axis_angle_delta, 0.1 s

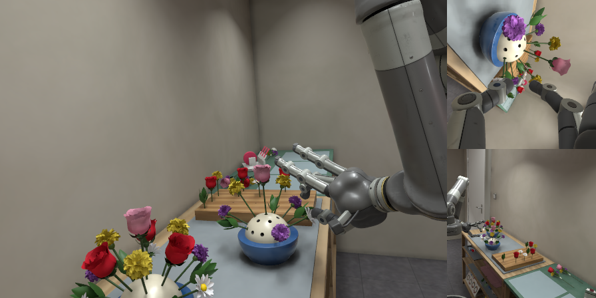R 381 147 175, 71 -63 -33, 44 2 90, 26, tips 0 -26 176, 30 123 159, 0 23 178, -30 124 157. Base. Camera 321 837 426, 35 -92 -16, -94 -34 -9

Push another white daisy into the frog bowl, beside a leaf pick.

position: 0.2 -0.1 3.3; rotation: 0.61 0.79 -0.07 7.1; gripper: 2.6; thumb: 0.0 0.0 0.0; index: 0.0 0.2 -0.2; middle: 0.0 0.0 0.0; ring: 0.0 -0.1 0.0
base: 0.0 0.0 0.0
